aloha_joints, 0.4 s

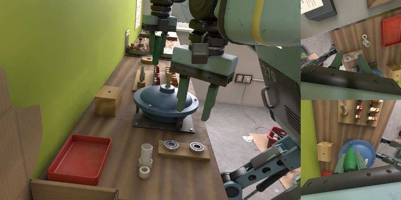R joints 150 29 -111 101 -65 81 133, 491 -124 208, 0 0 -100, -93 -37 0, 27. L joints 150 61 -109 127 -74 87 123, 400 268 183, 2 0 -100, 87 -50 2, 45. Torso joints 375. Base. Camera 484 689 387, 1 -91 -42, -99 -5 9
[2.623, 1.069, -1.903, 2.221, -1.293, 1.527, 2.149, 0.41, 2.616, 0.509, -1.933, 1.763, -1.130, 1.413, 2.328, 0.24, 0.375, 0.000, 0.000, 0.000]

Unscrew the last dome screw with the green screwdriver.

[2.626, 1.069, -1.901, 2.219, -1.289, 1.530, 2.148, 0.41, 2.530, 0.526, -1.824, 1.751, -1.190, 1.486, 1.436, 0.00, 0.374, 0.000, 0.000, 0.000]
